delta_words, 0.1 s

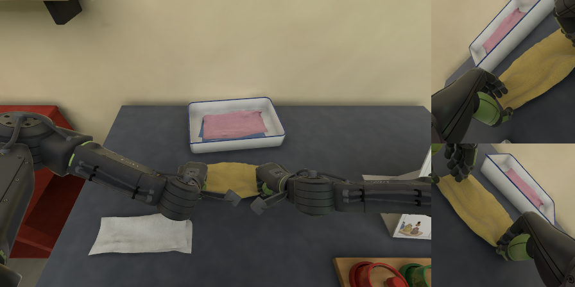R 135 541 272, -2 100 6, -31 -6 95, 0, tips 13 37 126, 17 49 125, 5 48 126, -13 47 122, -28 49 109. L -44 532 275, 0 100 8, -9 8 -99, 30, tips 15 -24 124, 21 -69 126, 4 -69 125, -13 -70 121, -28 -72 109. Base. Head 0 50. Camera 569, 0 77 64, 100 0 0

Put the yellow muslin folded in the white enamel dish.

Rt504527490i502487495m500493497r500501500l500501500 L down 2 near 1 open 1t500500500i500500499m500500500r500500501l500500500 B500500500
